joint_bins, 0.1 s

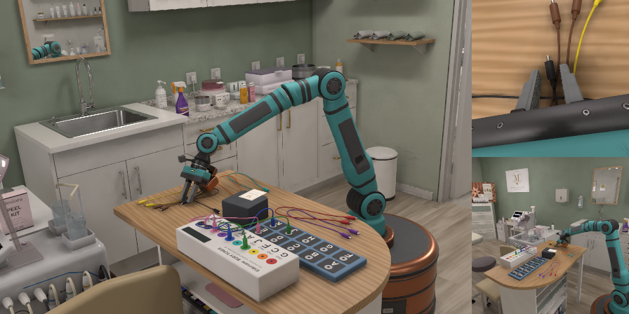R joints 26 15 99 30 37 130, 837 -310 17, 59 4 -81, 7 -100 0, 29. Base. Camera 1858 1048 740, -65 -69 -32, -71 70 -6

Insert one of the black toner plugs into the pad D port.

128 128 128 128 128 128 3 128 128 128
